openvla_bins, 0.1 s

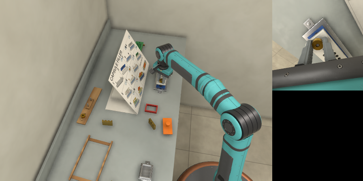R 152 -61 1497, -1 64 77, -79 -48 39, 23. Base. Camera 1185, 1 -64 -77

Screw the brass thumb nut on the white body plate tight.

128 128 128 128 133 134 31 128 128 128
